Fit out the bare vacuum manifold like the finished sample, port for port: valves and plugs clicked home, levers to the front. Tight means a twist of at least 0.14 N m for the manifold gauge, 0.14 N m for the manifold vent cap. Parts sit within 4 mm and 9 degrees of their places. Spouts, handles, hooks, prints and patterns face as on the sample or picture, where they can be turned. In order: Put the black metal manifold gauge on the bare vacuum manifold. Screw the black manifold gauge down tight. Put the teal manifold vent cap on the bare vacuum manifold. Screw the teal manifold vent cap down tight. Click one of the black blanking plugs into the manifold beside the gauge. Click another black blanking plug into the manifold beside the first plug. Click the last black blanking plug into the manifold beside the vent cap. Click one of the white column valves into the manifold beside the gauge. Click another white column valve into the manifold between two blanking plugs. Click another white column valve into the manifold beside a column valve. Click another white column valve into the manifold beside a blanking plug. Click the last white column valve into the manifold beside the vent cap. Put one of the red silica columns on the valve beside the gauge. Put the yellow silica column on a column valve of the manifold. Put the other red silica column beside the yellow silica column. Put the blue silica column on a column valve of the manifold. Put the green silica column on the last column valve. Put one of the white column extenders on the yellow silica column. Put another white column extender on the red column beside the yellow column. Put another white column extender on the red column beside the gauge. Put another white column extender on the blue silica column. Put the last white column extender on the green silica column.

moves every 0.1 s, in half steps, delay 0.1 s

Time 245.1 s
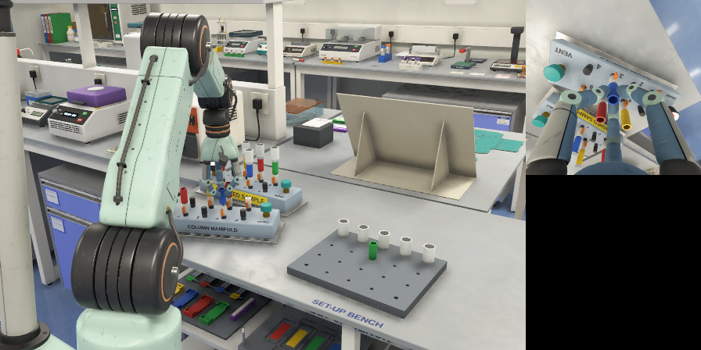C521 R471628547500600501405500533011t500486646i512507646m488507646e464527469

hold
Rt500517490i478487484m524487483
R500512500t500523486i471483478m530483476
R500518500t500524485i470483476m531483474
R499520499
R500522497
R500522500m530482475
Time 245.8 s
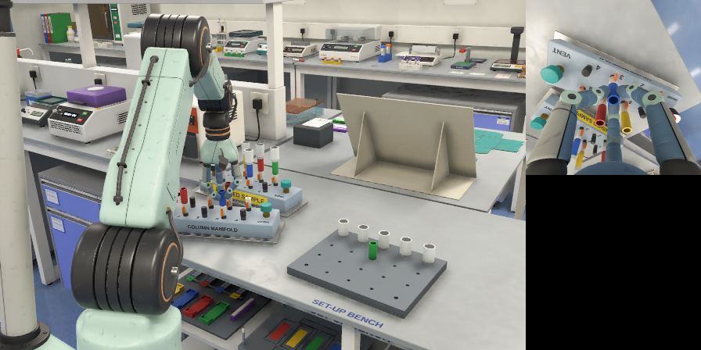C521 R471630547500600501405500533010t500487645i512507646m489507646e464528469

R500524500
R500526500
hold
R499516499
R500508497
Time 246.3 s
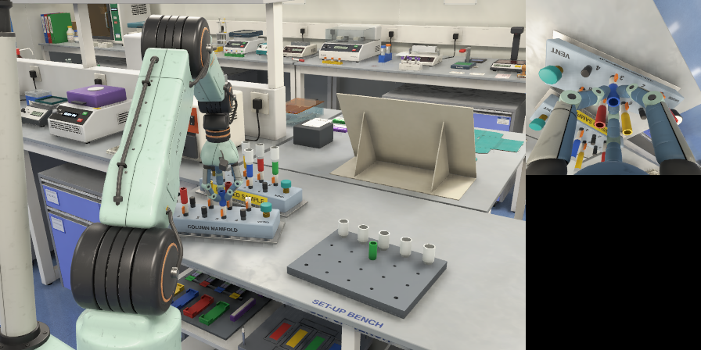C521 R471631547500600501405500533010t500487645i512507646m489507646e464528469

R501502499
R500498500
R500498500
hold
hold
Rt500513494i483490490m516490490
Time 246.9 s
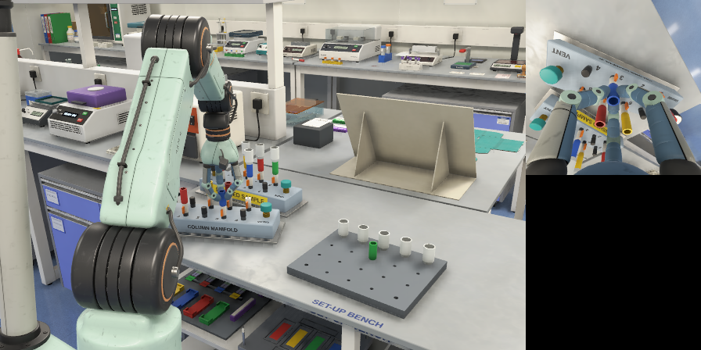C521 R471630547500600500405500533011t500486646i512507646m489507646e464528469

Rt500500499i499500500m501500500
Rt500498500i502501500m498501500
Rt500496500i503502500m497502500
Ri503502499m497502499
Rt500497500
Rt500499500i503502500m497501500
Rt500499500
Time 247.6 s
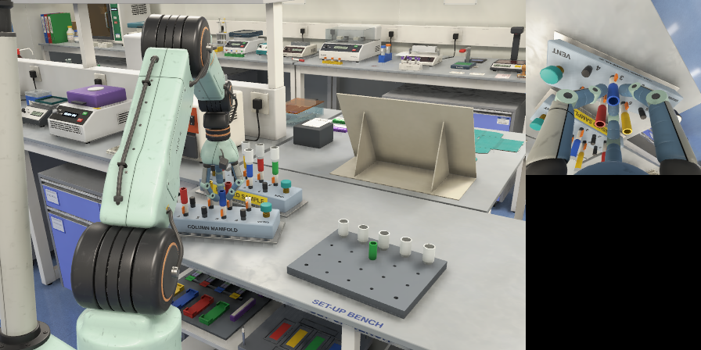C521 R471630547500600500405500533021t500481646i516509646m485509646e464528469

R500494500t500499501m498501501
R500482500
R501470499t500499500
R503462497t500499500
R515464492
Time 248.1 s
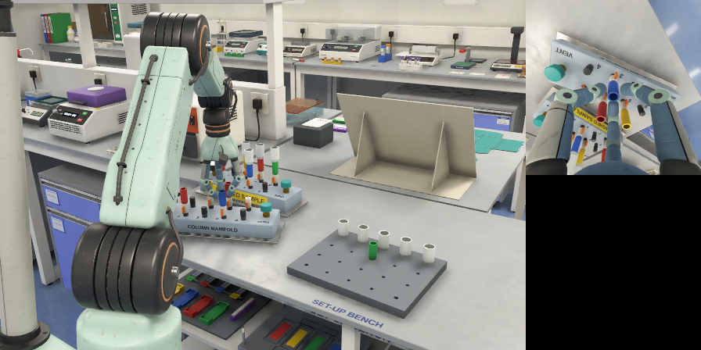C521 R471625546500600500405500533024t500480647i518510646m483510647e464526467

R535478482
R561490473
R580498464
R592506456499502499500m499500500
R595510453
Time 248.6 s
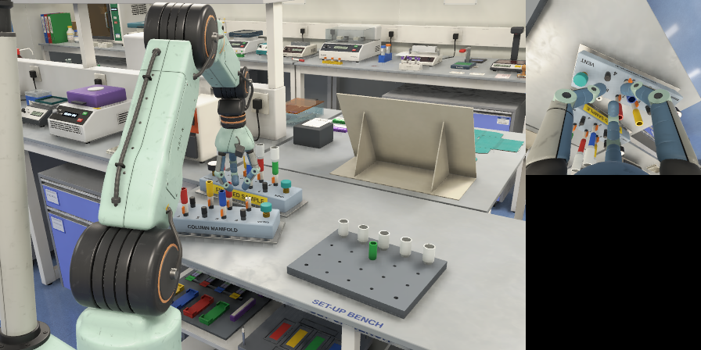C521 R486621539500600501406500533025t500479647i518510646m483510647e471522461

R595512453500502500500
R596514452500502500500
R598514453499502499500
R596516455499502499500
R595514456500502500500
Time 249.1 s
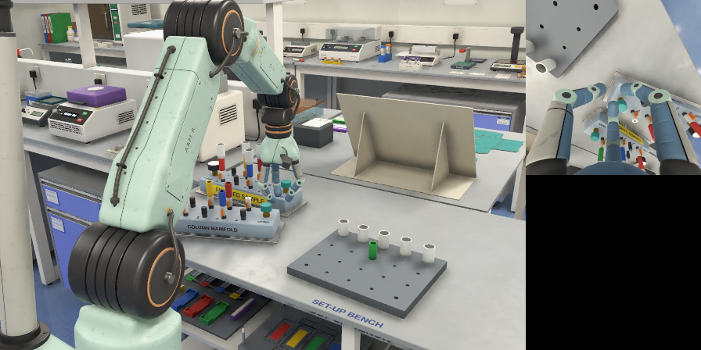C521 R512625526500600500406500535025t500479647i518510646m482510647e481522456

R593514455
R595514453500502497500
R596516452500504497500
R596520455
R596522455499502499500
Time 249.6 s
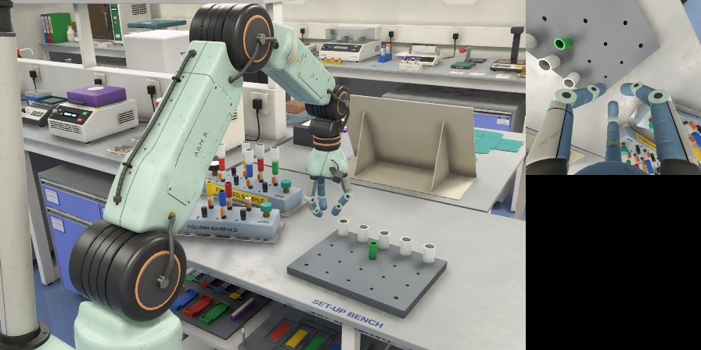C521 R538629513500600501407499537025t500479647i518510646m482510647e492525453

R586524458
R574526463
R553524475
R528522486
R512516495
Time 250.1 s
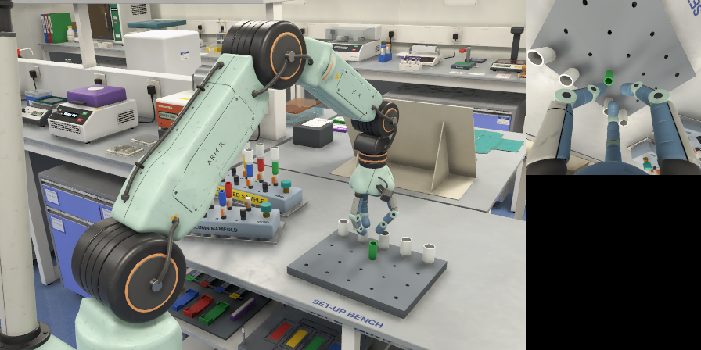C521 R557636504500600500407500537025t500479647i518510646m482510647e502531453

R504508499500502500500
hold
R500502500
hold
hold
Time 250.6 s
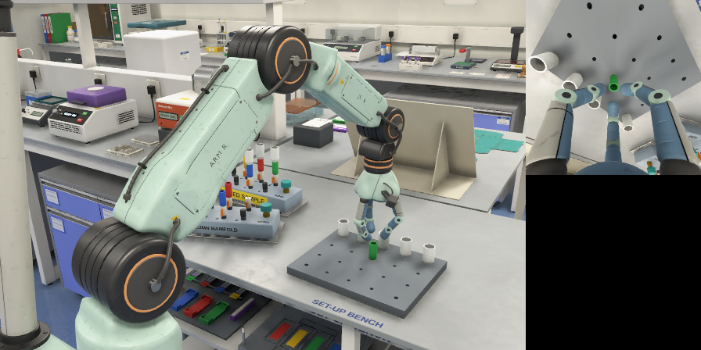C521 R558637504500600500408500538025t500479647i518510646m482510647e502532453

hold
hold
R500512500
R499524499
R497530500
R499530501
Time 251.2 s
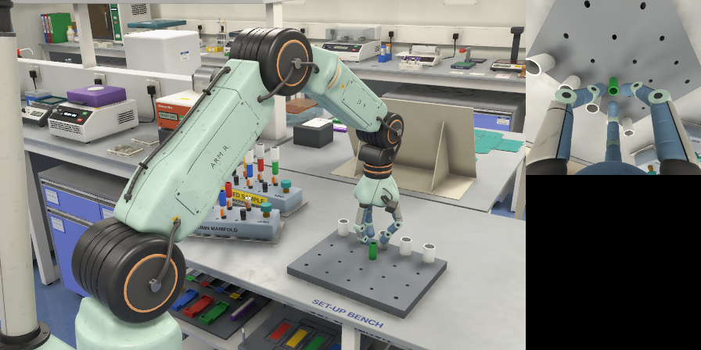C521 R558642504500600500408500538025t500479647i518510646m482510647e503533454

R500526500
R501518499
R500508500
R500502500
hold
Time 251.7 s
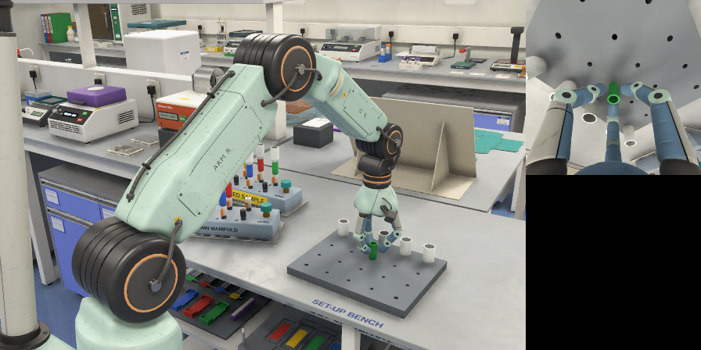C521 R558646504500600500408500538025t500479647i518510646m482510647e504535455

hold
Rt500505500i496498500m504498500
hold
Rt500505500i496497500m505498500
Rt500505500i496497500m505498500
Rt500505500i496497500m505497500
Rt500503498i497498498m503498498
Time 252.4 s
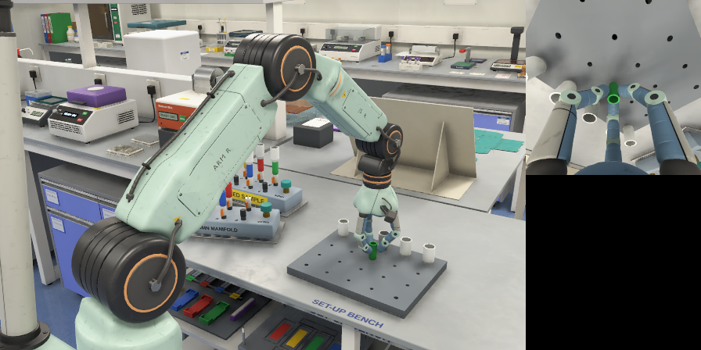C521 R558646504500600500408500538015t500485647i514508647m486508647e504535455

Rt500508495i489494493m511493493
Rt500514492i482490488m518489488
R500496500t500516492i481489488m520488487
R500486500t500515492
R499474501m519489488
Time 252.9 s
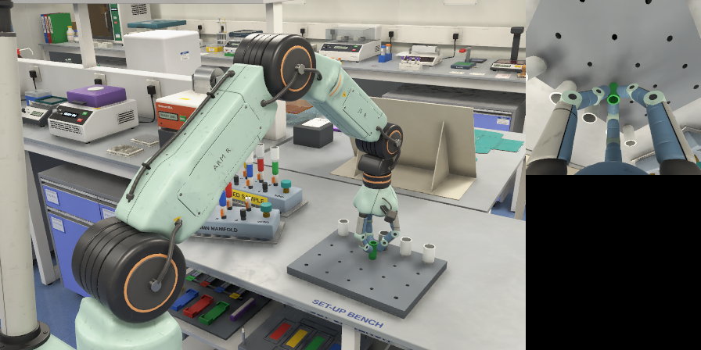C521 R558645504500600500408500538011t500487646i512507646m488507646e504535455

R499462501
R487458509
R467462524
R445466541
R427468554
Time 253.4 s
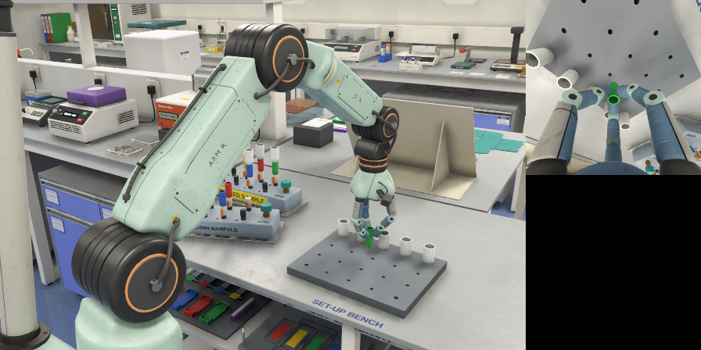C521 R553635507500600500408500538011t500487646i512507646m488507646e498530454

R417472560
R413476564
R411476565
R411478565
R413480564
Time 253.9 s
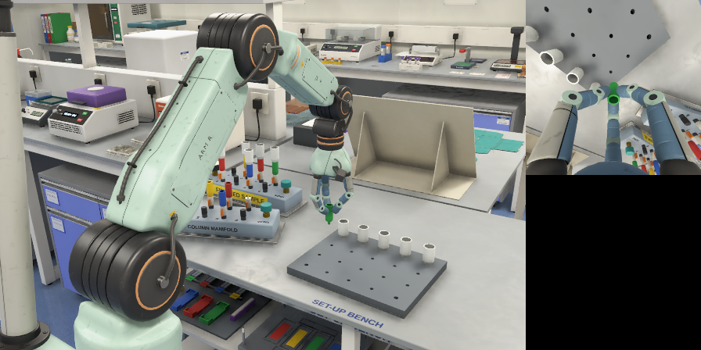C521 R531628524500600500408500538011t500487646i512507646m488507646e487527459

R411480565501502501500
R411482565
R413482564
R414482563
R413484564
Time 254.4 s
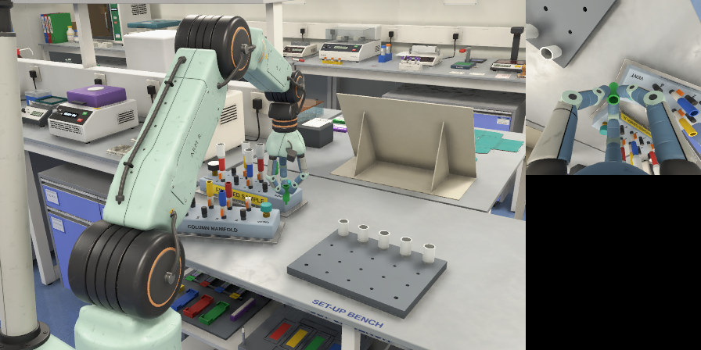C521 R506623542500600500408500539011t500487646i512507646m488507646e477529467

R418490562
R429498552
R447506539
R469512522
R485512510
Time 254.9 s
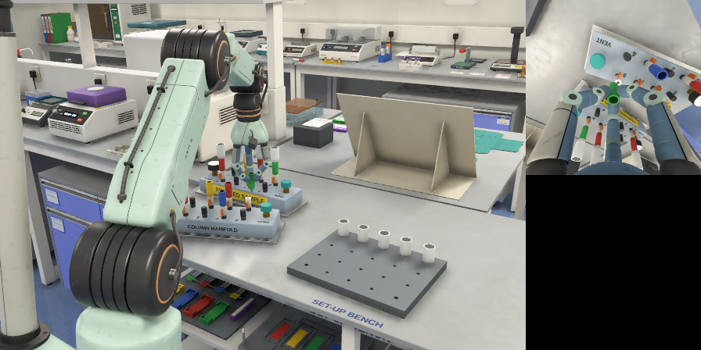C521 R488622556500600500408500539011t500487646i512507646m488507646e471536474

R496508504
hold
hold
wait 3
R500502500
hold
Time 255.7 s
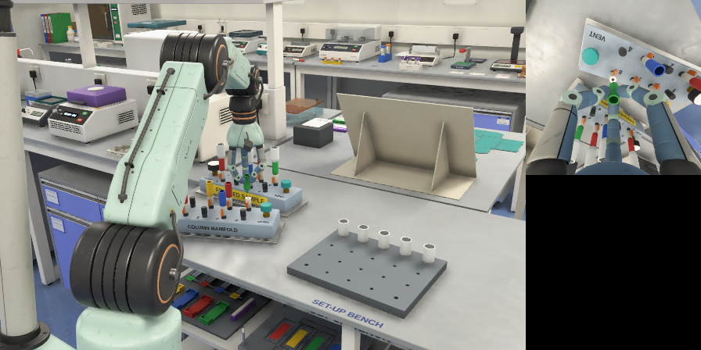C521 R487623557500600500408500539011t500487646i512507646m488507646e470536475

hold
hold
R503506500
R503512500
R501514499
R501512499
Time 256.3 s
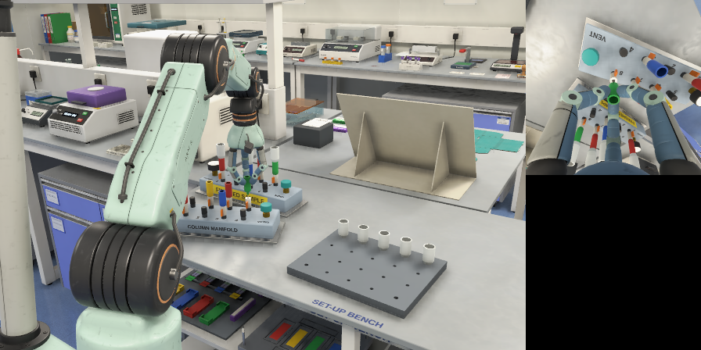C521 R487625557500600500408500539011t500487646i512507646m488507646e471537475

R500512500
R500510500
R500512500
R500512500
hold
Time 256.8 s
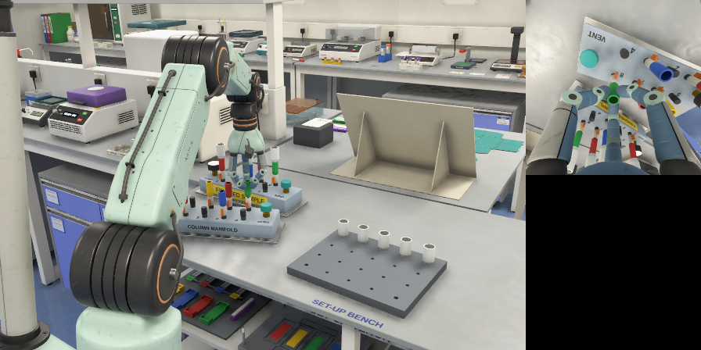C521 R487628557500600501408500539011t500487646i512507646m488507646e471538476

hold
hold
R500512500t500521487i474485481m527485479
R500518500t500523485i471484478m530483476
R500520497t500523485i471483477
R500522497t500523486
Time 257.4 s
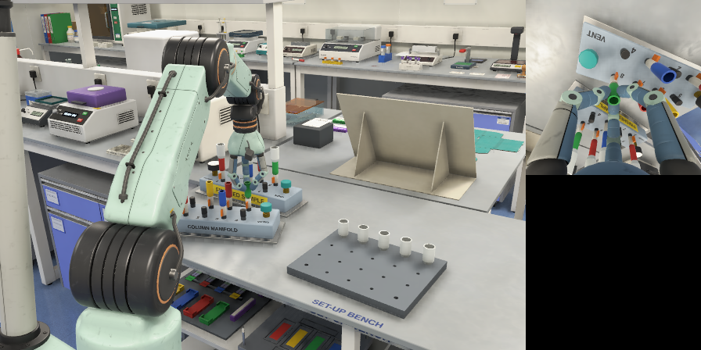C521 R487629557500600501408500539010t500488645i512507645m489508645e471538476

R500522500
R500524500
R500524500
hold
R500516500
